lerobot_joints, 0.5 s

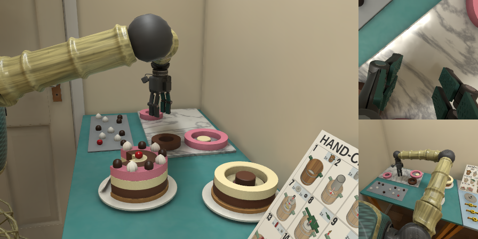R joints 111 33 67 98 106 77 -45, 762 -82 85, -1 0 -100, 96 27 -1, 55. Torso joints 594. Camera 105 -1199 481, 53 79 -32, 83 -55 2
{"j1.pos": 110.6, "j2.pos": 32.5, "j3.pos": 67.2, "j4.pos": 98.4, "j5.pos": 106.4, "j6.pos": 77.0, "j7.pos": -45.0, "grip.pos": 49, "t1.pos": 593.5}

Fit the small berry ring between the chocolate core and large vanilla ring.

{"j1.pos": 108.5, "j2.pos": 20.3, "j3.pos": 68.9, "j4.pos": 90.7, "j5.pos": 108.1, "j6.pos": 75.9, "j7.pos": -40.6, "grip.pos": 49, "t1.pos": 593.5}
